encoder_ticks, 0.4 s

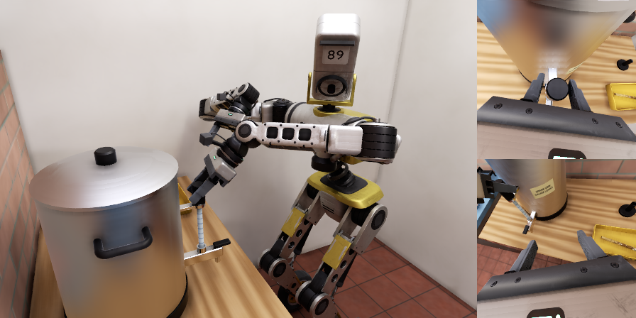R joints 87 47 -57 138 -115 97 67, 411 -125 305, 72 18 -67, 25 -97 0, 79. L joints 115 30 -107 92 -102 52 49, 599 68 276, 66 -25 -71, -37 -93 -1, 46. Torso joints 299. Base. Camera 933 767 702, -51 -76 -40, -83 56 0
3039,2585,1397,3618,741,3157,2813,79,3353,2392,833,3100,891,2641,2609,46,299,0,0,2048

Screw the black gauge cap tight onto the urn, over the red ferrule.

3038,2585,1397,3618,741,3156,2813,79,3385,2169,776,2958,848,2967,3120,46,299,0,0,2048
